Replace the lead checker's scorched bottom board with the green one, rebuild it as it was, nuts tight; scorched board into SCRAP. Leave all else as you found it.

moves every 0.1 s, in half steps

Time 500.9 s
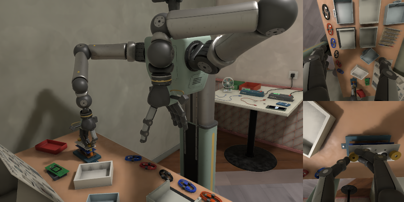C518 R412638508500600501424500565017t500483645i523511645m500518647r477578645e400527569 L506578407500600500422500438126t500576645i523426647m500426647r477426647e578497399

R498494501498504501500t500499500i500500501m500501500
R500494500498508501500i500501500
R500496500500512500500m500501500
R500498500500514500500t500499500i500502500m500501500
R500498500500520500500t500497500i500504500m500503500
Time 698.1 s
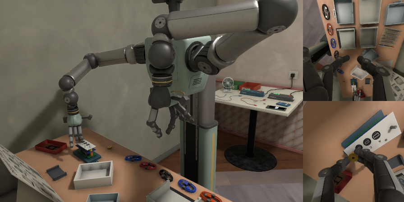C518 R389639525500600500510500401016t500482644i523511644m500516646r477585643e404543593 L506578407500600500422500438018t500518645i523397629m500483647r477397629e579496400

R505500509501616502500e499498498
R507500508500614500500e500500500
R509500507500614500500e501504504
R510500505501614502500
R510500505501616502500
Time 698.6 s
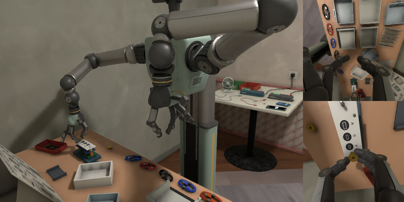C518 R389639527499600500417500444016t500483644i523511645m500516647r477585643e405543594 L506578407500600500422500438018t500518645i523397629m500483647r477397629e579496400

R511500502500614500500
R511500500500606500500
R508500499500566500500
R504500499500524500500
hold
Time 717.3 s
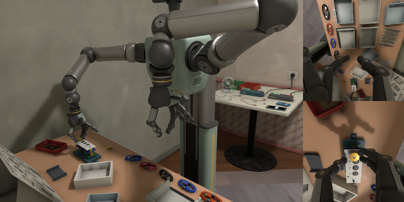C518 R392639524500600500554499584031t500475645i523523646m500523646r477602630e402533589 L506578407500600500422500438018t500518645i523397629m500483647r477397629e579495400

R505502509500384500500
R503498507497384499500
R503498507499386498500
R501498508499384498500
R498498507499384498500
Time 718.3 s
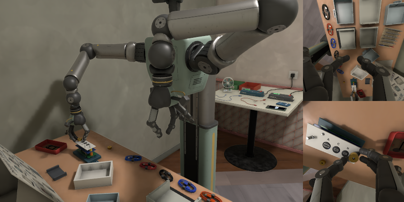C518 R391640527500600500402500520031t500475645i523523646m500523646r477602629e402528589 L506578407500600500422500438018t500518645i523397629m500483647r477397629e579496400

R501498502500496500500
hold
R502498499
Rt500502500i500499500m500499500
R503498501500502500500t500505500i500496500m500495500
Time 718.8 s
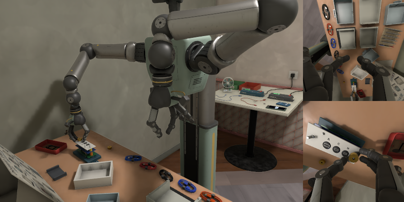C518 R391639527500600500402500520030t500475645i523523646m500523646r477602629e402528588 L506578407500600500422500438018t500518645i523397629m500483647r477397629e579496400

R503498501500504500500t500508500i500492500m500492500
R503498501500506500500t500511500i500490500m500490500
R503500501500508500500t500502500i500499500m500499500
R503500501500512500500t500502498i500500499m500498498r500497503
R503500501500520500500t500504497i500500498m500495497r500494505
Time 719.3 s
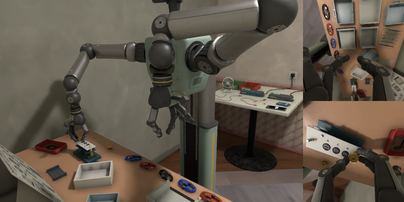C518 R391640527500600500404500529020t500481645i523516646m500519646r477601630e402528589 L506578407500600500422500438018t500518645i523397629m500483647r477397629e579496400

R504498500500546500500
R506498498500574500500t500507498i500496499m500492498r500494505
R505498496500594500500i500496500r500494505e499510498
R505498496501608502500t500508498i500496500m500491498r500493505
R504498494501616502500i500497499m500490497r500494504
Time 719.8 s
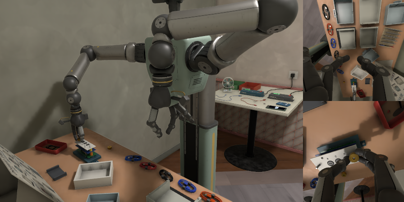C518 R392640526500600500455500589018t500483644i523512645m500519647r477591638e403531589 L506578407500600500422500438018t500518645i523397629m500483647r477397629e579496400

R502498495501614502500t500508497e499512496
R502498495501612502500t500508497i500497499m500489497r500495503
R500498496501614502500r500495503
R499498496501616502500r500495503
R499498496501616502500e498512494
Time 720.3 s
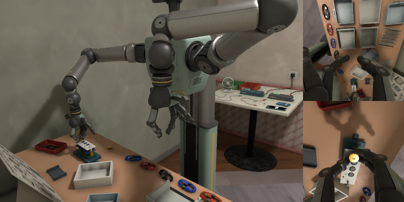C518 R392640524500600500557500582017t500483644i523512644m500518647r477585642e403535589 L506578407500600500422500438018t500518645i523397629m500483647r477397629e579496400

R499498496501616502500 Le496500500
R497496497498614501500r500498501
R496498500498616501500
R496498501501616502500
R496498501501614502500
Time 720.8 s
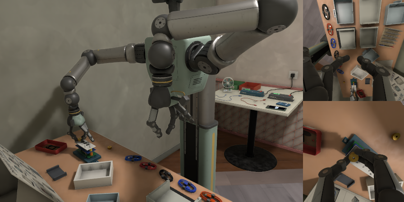C518 R390639524500600500599500489017t500483644i523511644m500518647r477583643e403537590 L506578407500600500422500438018t500518645i523397629m500483647r477397629e579496400

R497498503501614502500t500509497r500498501
R498498505500614500500
R498498505500614500500e501506502
R500498506501614502500
R500498506501616502500
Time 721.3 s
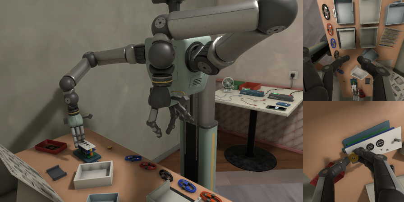C518 R389639525500600500547500412017t500483645i523511644m500517647r477581644e403540591 L506578407500600500422500438018t500518645i523397629m500483647r477397629e579496400

R503498507501614502500
R505498507501616502500e502506506
R505498507500614500500
R507498506500616500500
R508498505500614500500
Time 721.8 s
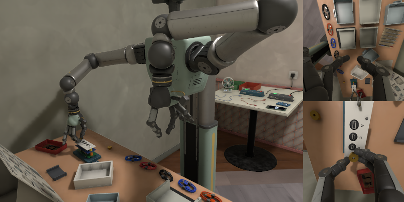C518 R389640527500600500444500417017t500483645i523511644m500518647r477581644e404543594 L506578407500600500422500438018t500518645i523397629m500483647r477397629e579496401

R508498503501606502500
R507498502501566502500
R504498499500524500500
hold
hold
R504498499500498500500t500507498i500499500m500492498r500499500
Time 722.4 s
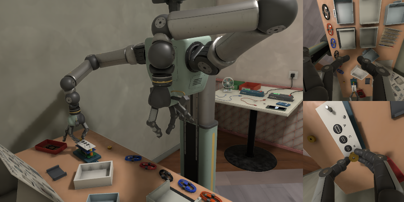C518 R390640528500600500410500456017t500483644i523511644m500518647r477581644e405545595 L506578407500600500422500438018t500518645i523397629m500483647r477397629e579496400

R504498499500496500500t500502499m500497499e497492493
R501498497500494500500t500499500i500501500m500501500r500501500
R501498497500490500500r500501500
R502498499500488500500t500499500i500501500
R502498499500484500500i500502500m500501500
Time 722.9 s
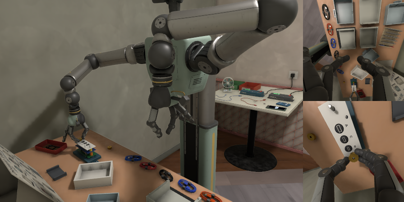C518 R390639527500600500413500450021t500481645i523512644m500520647r477582644e405544594 L506578407500600500422500438018t500518645i523397629m500483647r477397629e579496400

R501498497500462500500t500497500i500504500m500503500
R499496498499438498500t500494500i500508501m500506500r500507496
R497496499499418498500t500493500i500508502m500504500r500511493
R497498497498408501500t500495500i500507502m500501500r500512493
R499498496498404501500t500498500i500505501r500511492e496490489
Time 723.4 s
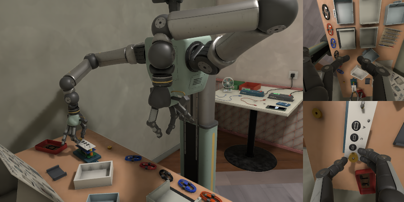C518 R389639526500600500457500410031t500475645i523520646m500524647r477591639e404543593 L506578407500600500422500438018t500518645i523397629m500483647r477397629e579496400

R499498498500404500500r500510492
R500498496499402498500r500509493
R502500495499402498500
R503500497500404500500e496488489
R503500497500412500500r500501499
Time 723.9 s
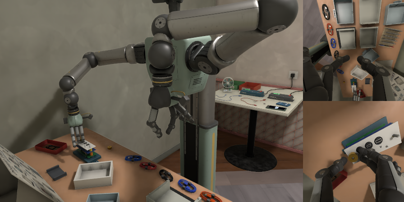C518 R389639525500600500545500411031t500475645i523523646m500523647r477602629e403540591 L506578407500600500422500438018t500518645i523397629m500483647r477397629e579496400

R504500499500444500500
R503500501
hold
Rm500500499
Rt500502500i500499500m500497499
Rt500505500i500495500m500494500
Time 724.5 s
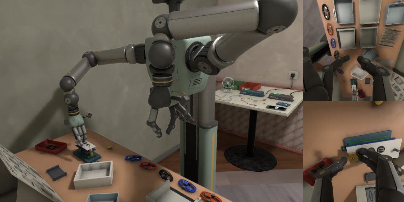C518 R389640525500600500566500425030t500475645i523523646m500523646r477603629e403540591 L506578407500600500422500438018t500518645i523397629m500483647r477397629e579496400

Rt500509500i500492500m500491500
R503500501500502500500t500511500i500490500m500490500
R503500501500504500500t500504499i500498499m500497499r500499501
R501500502500504500500t500511495i500494497m500492496r500495504
R501502502500504500500t500520489i500488494m500484492r500494505
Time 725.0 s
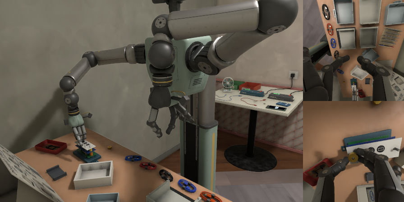C518 R389640525500600500564500423019t500481646i523515646m500517647r477602630e403540591 L506578407500600500422500438018t500518645i523397629m500483647r477397629e579496400

R503502501500506500500t500525486i500484492m500479490r500494505
R503500501500508500500t500523488i500487495r500494505
R503500501500508500500t500524488m500477491r500494505
R503500501500512500500r500493505
R503500501501538502500t500524488r500494504
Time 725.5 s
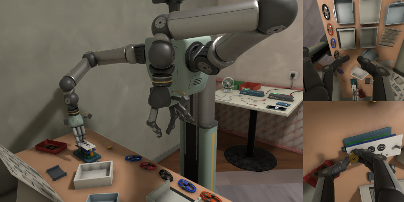C518 R389640525500600500558500419016t500484643i523509643m500517646r477592638e403540591 L506578407500600500422500438018t500518645i523397629m500483647r477397629e579496400

R501500504501566502500
R501500504501586502500r500496502
R502500506500598500500r500496502
R502500506500602500500r500496502e501504502
R502500506503604501500r500495502
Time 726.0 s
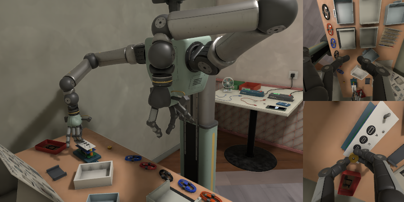C518 R389640526500600499484499401016t500484643i523509643m500517646r477585642e404542593 L506578407500600500422500438018t500518645i523397629m500483647r477397629e579496400

R504500505503604501500
R504500505501596502500r500495502
R503500503500558500500
R504500500500522500500
hold
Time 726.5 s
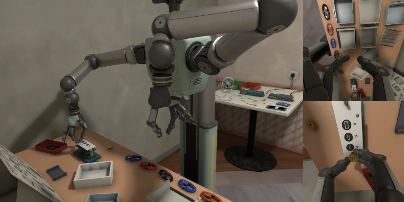C518 R389640527500600500427500432014t500484643i523508643m500516646r477579644e405544594 L506578407500600500422500438018t500518645i523397629m500483647r477397629e579496400

hold
Rt500518492i500492497m500483494r500499501
Rt500506498i500497499m500494498r500499500
Rt500499500i500501500m500500501r500501500
Rm500501500r500501500
Ri500501500
Rt500500499i500501500m500501500
Rt500498500i500503500m500503500r500499500
Rt500493500i500512501m500508500r500507496
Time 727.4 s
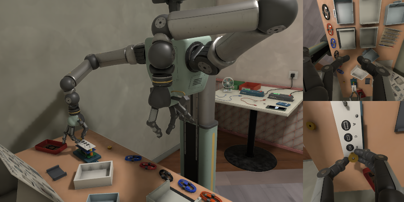C518 R389640527500600500427500432020t500481644i523511644m500518646r477579645e405544594 L506578407500600500422500438018t500518645i523397629m500483647r477397629e579496400

Rt500490501i500516502m500510501r500513492
Rt500489501m500510501r500516491
Ri500506502m500509501r500515490
Rt500499500m500508501r500511492
R500498500i500501501
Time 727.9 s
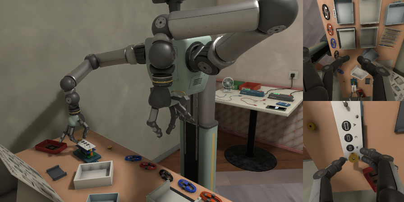C518 R390640527500600500427500432040t500470645i523524646m500528646r477598633e405544594 L507578407500600500422500438018t500518645i523397629m500483647r477397629e579496400

R500484500i500502501m500504501e495480493
R501464502500496500500t500502500m500498500r500503497e495464498
R509448501500480500500m500495500e495452498
R520446503500460500500e495450498
R529458504500438500500i500499500r500503497e501456502
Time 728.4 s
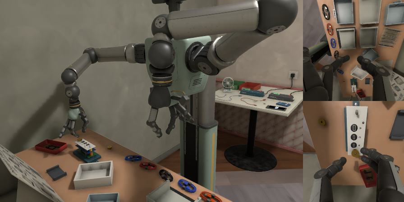C518 R392629527500600500443500418036t500473645i523526647m500527646r477600631e404535595 L506578407500600500422500438018t500518645i523397629m500483647r477397629e579496401

R536476503499422498500m500498500
R540490504501416497500
R538496505500416500500
R538500505500414500500
R538500505499416498500e499490498
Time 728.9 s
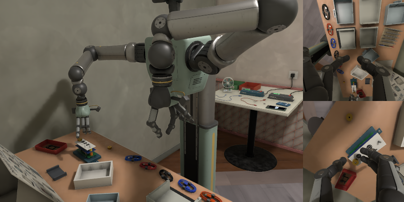C518 R401628528500600500511500401035t500473645i523525647m500526646r477600631e404532596 L506578407500600500422500438018t500518645i523397629m500483647r477397629e579496400

R540498504499414498500e499492498
R540498504500414500500e499494496
R541498506500414500500
R540496504499416498500
R538498505499416498500
